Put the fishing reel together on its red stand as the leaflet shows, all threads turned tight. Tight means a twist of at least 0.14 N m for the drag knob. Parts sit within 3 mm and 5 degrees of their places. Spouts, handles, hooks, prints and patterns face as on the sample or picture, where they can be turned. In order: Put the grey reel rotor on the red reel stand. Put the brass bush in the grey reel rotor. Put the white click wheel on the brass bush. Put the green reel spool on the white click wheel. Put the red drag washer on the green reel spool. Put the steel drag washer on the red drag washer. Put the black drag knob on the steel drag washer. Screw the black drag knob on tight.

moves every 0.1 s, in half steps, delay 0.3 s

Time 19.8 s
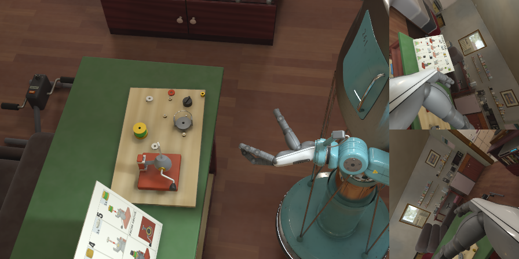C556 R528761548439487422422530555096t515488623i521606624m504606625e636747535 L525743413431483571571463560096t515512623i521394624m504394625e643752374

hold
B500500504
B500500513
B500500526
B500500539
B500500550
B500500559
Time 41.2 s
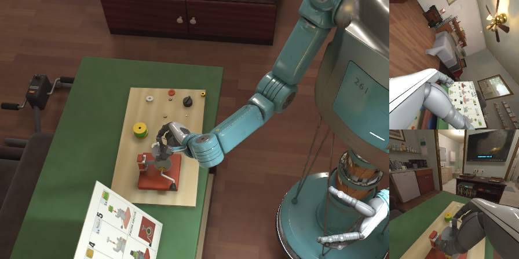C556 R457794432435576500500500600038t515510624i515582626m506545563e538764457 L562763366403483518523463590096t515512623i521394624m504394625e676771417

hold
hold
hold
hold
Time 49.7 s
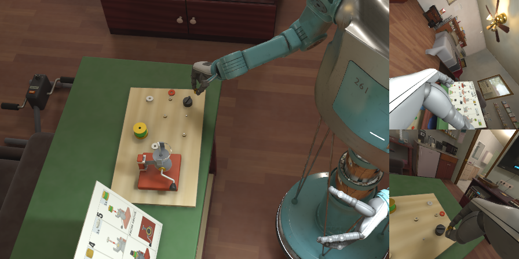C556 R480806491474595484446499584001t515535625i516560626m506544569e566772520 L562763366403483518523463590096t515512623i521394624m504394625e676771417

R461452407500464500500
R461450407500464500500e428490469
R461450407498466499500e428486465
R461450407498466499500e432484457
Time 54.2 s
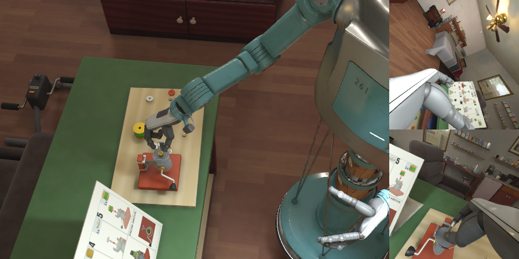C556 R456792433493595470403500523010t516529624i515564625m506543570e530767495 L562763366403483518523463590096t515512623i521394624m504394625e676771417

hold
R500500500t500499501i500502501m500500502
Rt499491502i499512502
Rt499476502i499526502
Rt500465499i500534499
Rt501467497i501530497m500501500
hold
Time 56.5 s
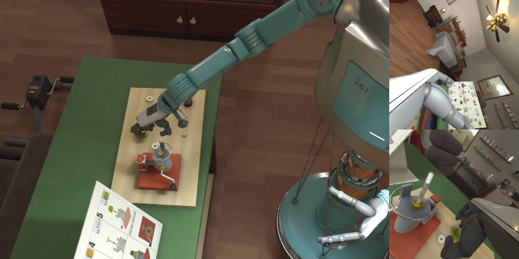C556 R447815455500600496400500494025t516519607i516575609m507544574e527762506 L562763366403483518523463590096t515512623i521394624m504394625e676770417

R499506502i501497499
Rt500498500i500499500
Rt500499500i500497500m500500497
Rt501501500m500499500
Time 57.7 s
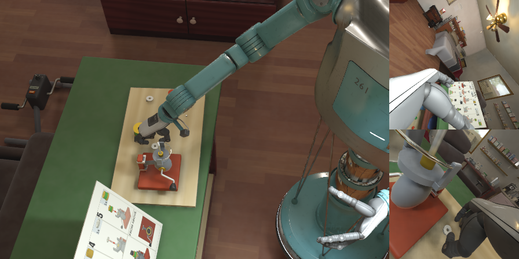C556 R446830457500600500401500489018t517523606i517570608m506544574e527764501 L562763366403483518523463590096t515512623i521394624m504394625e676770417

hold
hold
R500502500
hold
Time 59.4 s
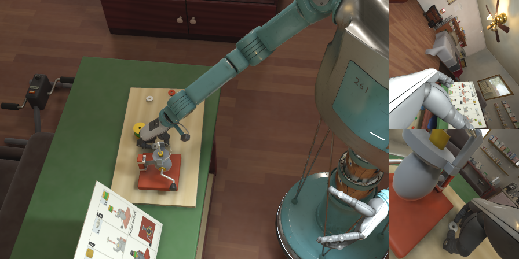C556 R446834457500600500401500489010t518529606i518564608m506543574e527764500 L562763366403483518523463590096t515512623i521394624m504394625e676770417

hold
Rt500503499i500496499m500500497
Rm500500497
Rm500500497
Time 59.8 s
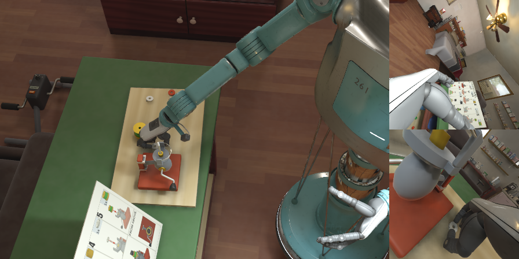C556 R446834457500600500401500489009t518530606i518563607m506544572e527764500 L562763366403483518523463590096t515512623i521394624m504394625e676770417

Rm500500497
R500500500
R500484500
R500460500
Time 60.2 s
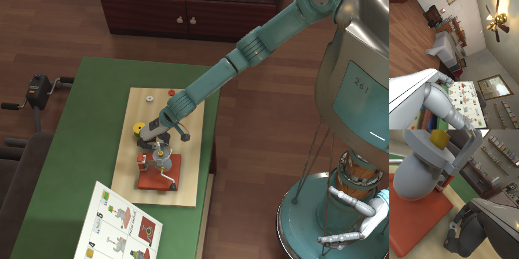C556 R446834457500600500401500489008t518530606i518563608m506544568e527764500 L563763366403483518523463590096t515512623i521394624m504394625e676770417

R498428499
R501406498m500501499
R503394495
R504388488e479476525
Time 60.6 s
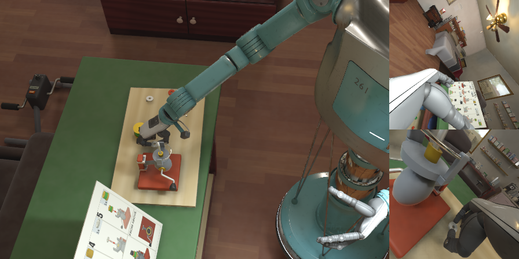C556 R446826457500600500401500489008t518530606i518563608m506544567e527763504 L562763366403483518523463590096t515512623i521394624m504394625e676771417

R505388480
R510394471
R519406452
R525422432
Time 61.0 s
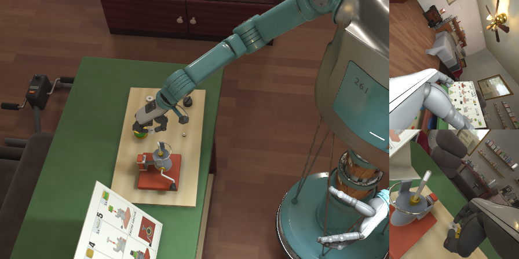C556 R447803454500600499401500489009t518530606i518563608m506545567e524759509 L562763366403483518523463590096t515512623i521394624m504394625e676771417

R529450423
R528472425
R523490440
R515500461
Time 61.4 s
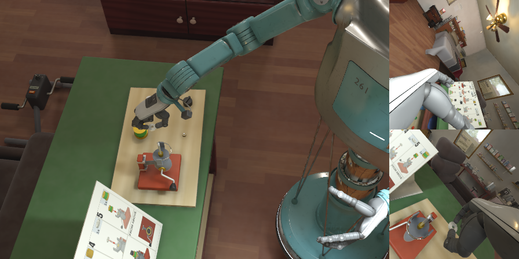C556 R452786442500600500401500489009t518530606i518563608m506545567e520757501 L562763366403483518523463590096t515512623i521394624m504394625e676771417

R507504481
hold
hold
hold
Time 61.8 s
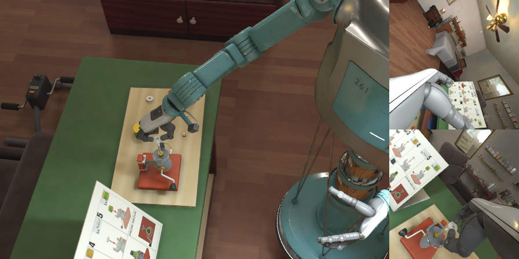C556 R456785432500600500401500489009t518530606i518563608m506545567e519758494 L562763366403483518523463590096t515512623i521394624m504394625e676771417

R500508500
R500514500
R500516500
R500518500
R500530500502500492500
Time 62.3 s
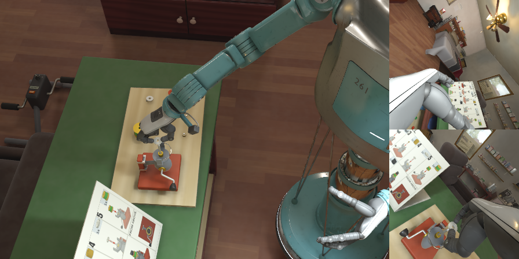C556 R456787432500600500401500489009t518530606i518563608m506545567e520759494 L562763366403483518523463590096t515512623i521394624m504394625e676771417

R497544501504500484500
R496548500503500481500
R498548499501500480500t501504498i501495498m500500499
R500540500
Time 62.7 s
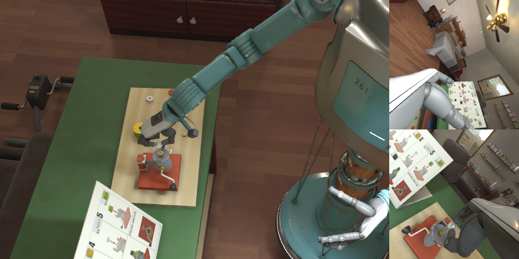C556 R456793432506600501401506489009t518530606i518563608m506545567e520759492 L562763366403483518523463590096t515512623i521394624m504394625e676771417

R500530500t500505498i501494498m500500498
R500516500
Rm500500498
hold
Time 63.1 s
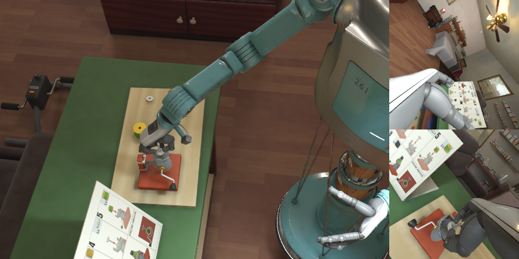C556 R456801432515599501402515489009t518530606i518563608m506545566e520759490 L562763366403483518523463590096t515512623i521394624m504394625e676771417

hold
R500502500t500503499i500497499
Rt500500499i500499500m500500501
R497500501t500499500i500501500
R499498502t500498500i500502500
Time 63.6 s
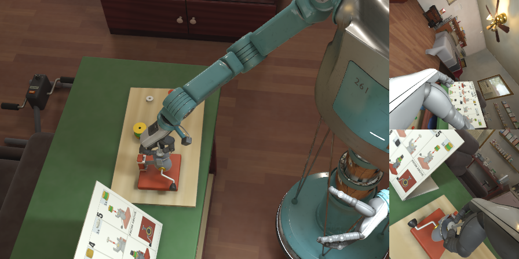C556 R456802432514599501402514489009t518530607i518563608m506545564e520759490 L563763366403483518523463590096t515512623i521394624m504394625e676771417

R497488510498504499500t500497500i500503500
R497478523491510500500t500497500i500504500
R496480554478526505500t499496500i499506500m500499504
R493492581465540507500i499504500m500500506
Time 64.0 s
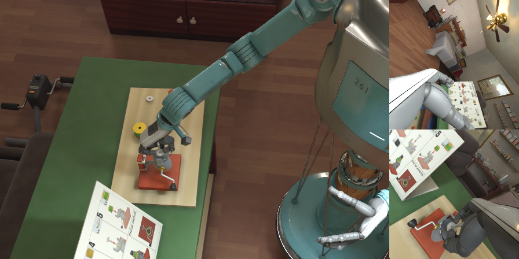C556 R456801433515599501402515490011t518528607i518564608m506545565e520759490 L562763366403483518523463590096t515512623i521394624m504394625e676771417

R487504594459548511500m500500506
R480514590457550514500m500500506e564526574
R472528580455548518500
R464540569455548523500
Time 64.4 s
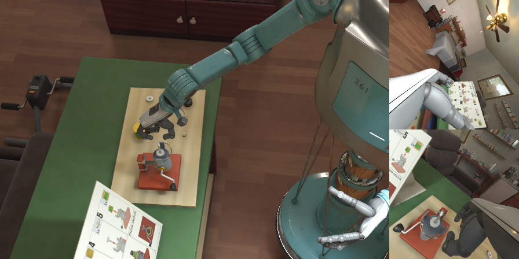C556 R454798447507597476401510513018t517524607i517569608m506544570e528763504 L562763366403483518523463590096t515512623i521394624m504394625e676771417

R456552558457548528500
R450560551460548531500m500500501
R453562541464544531500
R460556531470536530500
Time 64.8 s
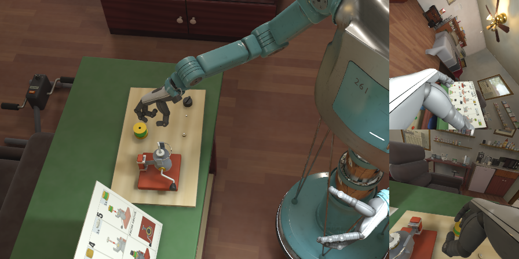C556 R445805461478583448411505544018t517524607i517570608m506544574e542770510 L562763366403483518523463590096t515512623i521394624m504394625e676771417

R471542519478526522500
R481528511486518515500
R489514504494510508500
hold
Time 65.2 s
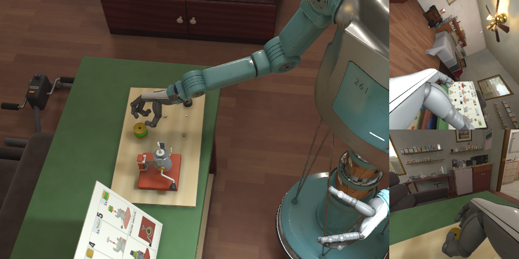C556 R435816469449562441425501566018t517524607i517570608m506544574e548775498 L562763366403483518523463590096t515512623i521394624m504394625e676771417

R499500497
hold
hold
R500508500t499495500i499505500
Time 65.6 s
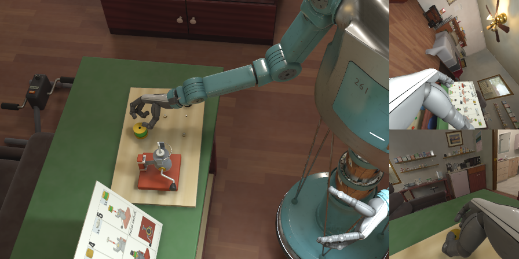C556 R434817469444559441428500569018t517524607i517570608m506544574e548775494 L562763366403483518523463590096t515512623i521394624m504394625e676771417

R501518498t498489502i498511502
R501522498t498489504i498511504
R498522499
R498526499
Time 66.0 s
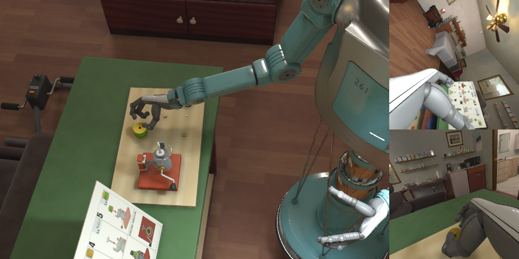C556 R434819469444559441428500569024t516520607i516574609m506544574e548775493 L562763366403483518523463590096t515512623i521394624m504394625e676771417

R500530500t500499501
R502532501
R501528498
R499518497
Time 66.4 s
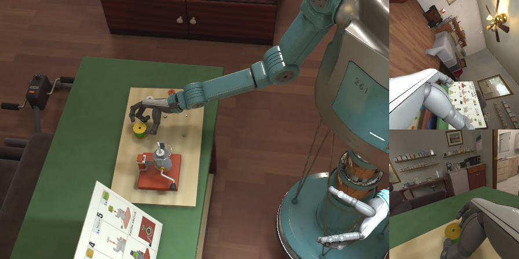C556 R434825469444559441428500569035t515512611i515581612m506544574e546775491 L562763366403483518523463590096t515512623i521394624m504394625e676771417

R500506500
hold
hold
hold
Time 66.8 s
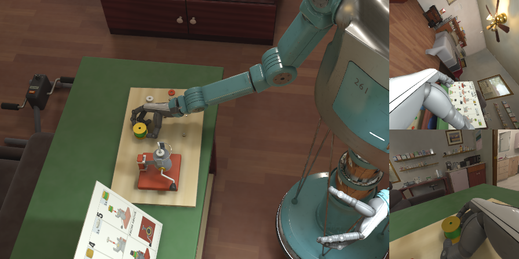C556 R434829469444559441428500569036t515512611i515581612m506544574e545774489 L562763366403483518523463590096t515512623i521394624m504394625e676771417

Rt501505495i501495495
hold
Rt501505496
Rt500504499i500497499
Rt500505500i500495500
hold
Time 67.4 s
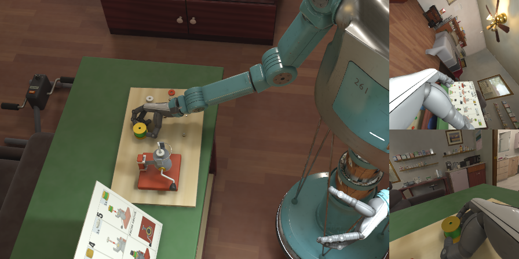C556 R434829469444559441428500569029t516517607i516577608m506544574e545774489 L562763366403483518523463590096t515512623i521394624m504394625e676771417

Ri501495500
Rt501502500i501495500
Rt500499500
Ri500499499m500500499
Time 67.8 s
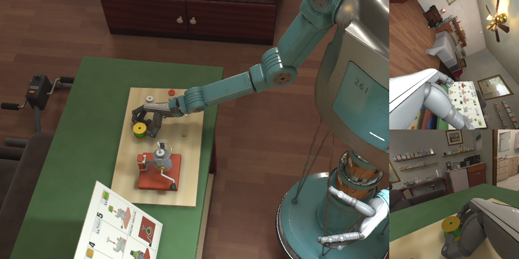C556 R434829469444559441428500569021t516522606i517572607m506544574e545774489 L562763366403483518523463590096t515512623i521394624m504394625e676771417

Rt500502499i500497499m500500497
Rt500505498i500496498
Rt500504499m500500497
Rt500505499i501493498m500500497
Ri501492498m500500497
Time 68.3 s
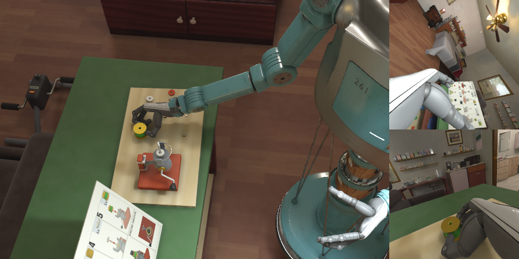C556 R434829469444559441428500569021t516521607i517570608m506544573e545774489 L562763366403483518523463590096t515512623i521394624m504394625e676771417

Rm500500497
Rt500505498m500500497
R498498499
R498482499m500500497
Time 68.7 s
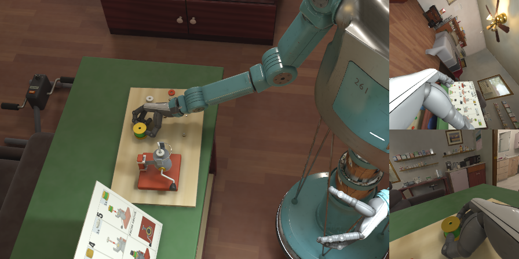C556 R434829469444559441428500569021t516521607i517570608m506544569e545774489 L562763366403483518523463590096t515512623i521394624m504394625e676771417

R498460499
R500428500m500500497
R504404496e523504534
R508392488e521504530
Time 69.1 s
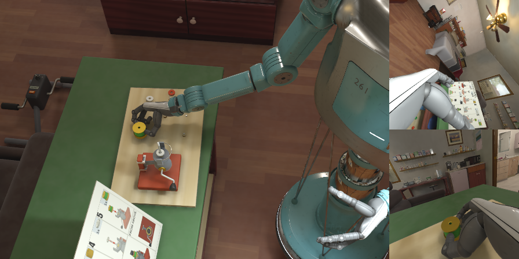C556 R434825469444559441428500569021t516521607i517570608m506544565e546775490 L562763366403483518523463590096t515512623i521394624m504394625e676771417

R512390481m500501499e513502518
R517394470e506500514
R524400456e503500508
R535418439e503502499
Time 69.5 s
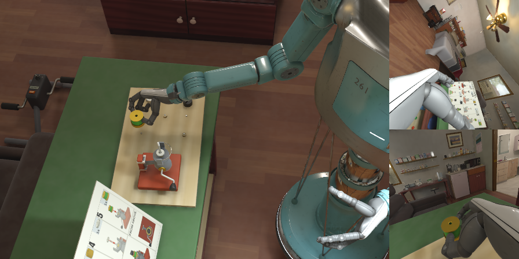C556 R435803467444559442428500569021t516521607i517570608m506544563e551776496 L562763366403483518523463590096t515512623i521394624m504394625e676771417

R544436424e504502488
R551454411e502502487
R552466408e495500488
R550478413e495500484
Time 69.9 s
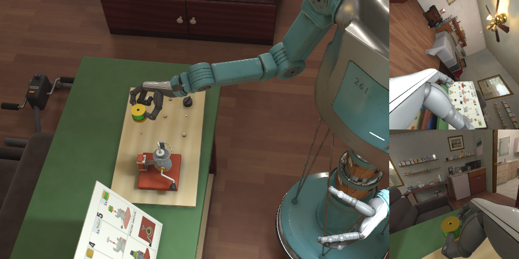C556 R442785455444559442428500569021t516521607i517570608m506545563e551776496 L562763366403483518523463590096t515512623i521394624m504394625e676771417

R544488424e493498483
R533498443e489496495
R520504463e487496505
R509504482e491498505
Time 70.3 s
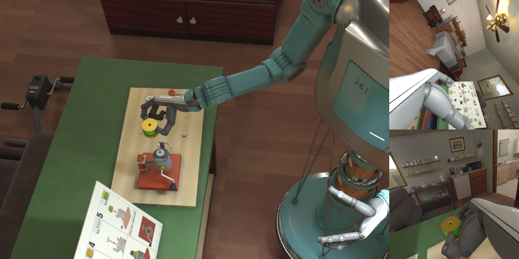C556 R453780436444559442428500569021t516521607i517570608m506545563e551776492 L562763366403483518523463590096t515512623i521394624m504394625e676771417

Re496498503
hold
hold
hold
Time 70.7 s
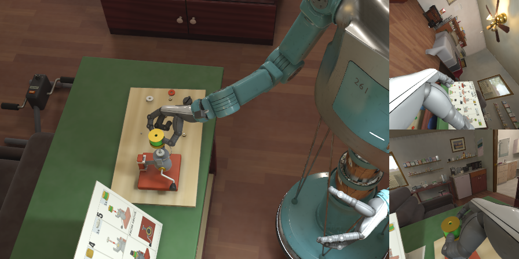C556 R456780431444559442428500569021t516521607i517570608m506545563e549775493 L562763366403483518523463590096t515512623i521394624m504394625e676771417

R501506503
R501510503
R501514503
R500518500
R500530500
